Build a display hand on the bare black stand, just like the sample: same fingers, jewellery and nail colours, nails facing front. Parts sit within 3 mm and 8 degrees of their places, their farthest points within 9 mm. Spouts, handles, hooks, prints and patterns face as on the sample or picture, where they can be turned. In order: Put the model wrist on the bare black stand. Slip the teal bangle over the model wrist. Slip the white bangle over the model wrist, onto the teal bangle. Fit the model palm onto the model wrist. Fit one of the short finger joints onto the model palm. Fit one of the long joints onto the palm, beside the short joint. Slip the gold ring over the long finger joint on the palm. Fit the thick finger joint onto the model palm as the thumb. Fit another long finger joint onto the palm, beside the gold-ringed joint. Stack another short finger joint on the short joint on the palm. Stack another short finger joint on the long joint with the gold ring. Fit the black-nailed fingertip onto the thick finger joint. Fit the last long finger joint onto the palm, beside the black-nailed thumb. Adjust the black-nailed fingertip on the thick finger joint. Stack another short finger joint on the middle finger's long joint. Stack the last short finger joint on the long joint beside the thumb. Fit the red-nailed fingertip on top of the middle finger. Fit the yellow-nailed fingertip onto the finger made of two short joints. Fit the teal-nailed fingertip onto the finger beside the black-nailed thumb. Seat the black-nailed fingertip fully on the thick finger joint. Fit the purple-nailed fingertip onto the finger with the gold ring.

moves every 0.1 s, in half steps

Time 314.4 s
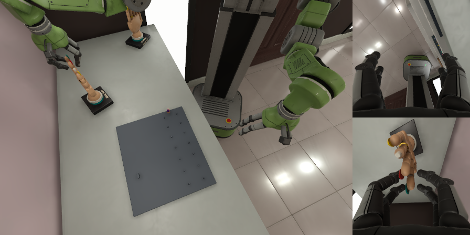C562 R402608371494598517406500467026t519479647i518521646m482521647r482479647e470562400 L581634306500600500403500525126t518574647i518426647m482426647r482574647e613592373

Ri500490500
Rt500506500i500495500m500495500r500506500
R504496505t500506500i500495500m500494500r500506500
Ri500499500m500495500r500505500
Rt500503498i500495498m500496498r500505498
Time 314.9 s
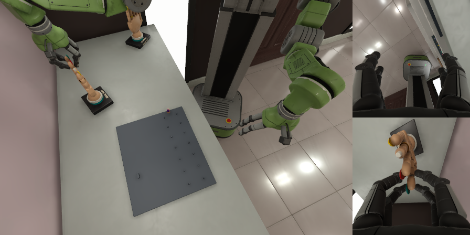C562 R402608371494598516406500466013t519486647i518515647m482513647r482487647e470562400 L581634306500600500403500525126t518574647i518426647m482426647r482574647e613592373

Rt500506496i500488495m500492496r500509495
Rt500510495i500482492m500487493r500514493
R504496500502500501500t500511495
R504496500503500502500m500491496
R507496500505500503500t499512496m500492497
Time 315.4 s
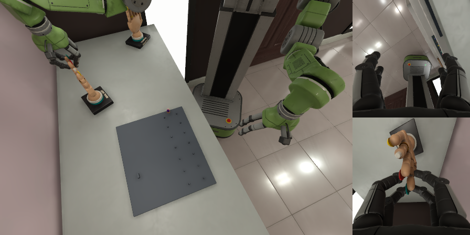C562 R402608371493598518406500467010t519486646i518512646m482507643r482495643e471562400 L580634306500600500403500525126t518574647i518426647m482426647r482574647e613592373

R508496498505500503500
R507496497506500501500
R505498499508500502500
R505498499507500504500
R505500499505500503500
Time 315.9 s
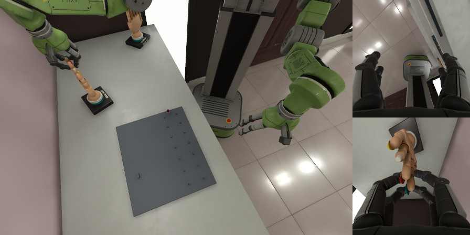C562 R402608370491597524406499467010t518487647i518513646m482506643r482495643e472561398 L581634306500600500403500525126t518574647i518426647m482426647r482574647e613592373

hold
R505502503
hold
hold
hold
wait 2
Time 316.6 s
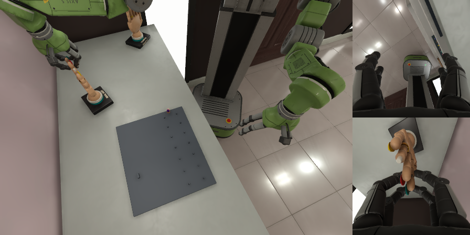C562 R402608370490596525406499467010t518487647i518513646m482507643r482495643e472561397 L581634306500600500403500525126t518574647i518426647m482426647r482574647e613592373

Rt500506497i500492497m500496498r500504498
Rt500499500i500499500m500499500r500501500
Ri500501500m500501500r500499500
Rt500498500i500501500m500502500r500498500
Rt500498500i500502500m500502500r500498500
Rt500497500i500503500m500503500r500497500
Rt500494500i500507500m500509501r500490501
